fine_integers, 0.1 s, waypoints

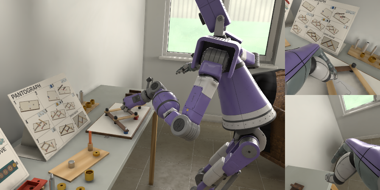R 395 -483 1001, 79 21 -58, 25 -97 0, 19, tips 15 23 124, 15 71 126, 7 44 74, -10 40 66. L 497 145 915, 57 -42 -71, -59 -81 1, 0, tips 14 -39 125, 17 -50 125, 6 -43 72, -10 -41 64. Base. Camera -103 1367 1422, 36 -88 -30, -92 -39 4
39470,-48306,100094,-26670,-3362,-13818,1918,1508,2316,12420,1497,7096,12563,658,4373,7408,-984,3982,6580,49707,14526,91540,25635,-8377,10575,0,1394,-3899,12521,1722,-5041,12538,624,-4346,7250,-1015,-4072,6449,0,0,0

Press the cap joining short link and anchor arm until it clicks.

39415,-48287,100017,-26670,-3362,-13812,1805,1502,2326,12420,1458,7146,12488,650,4293,7300,-982,3982,6590,51117,17023,91190,26256,-7450,10853,0,1485,-4650,12324,1729,-4607,12427,625,-4354,7370,-1014,-4072,6480,34,-42,-2
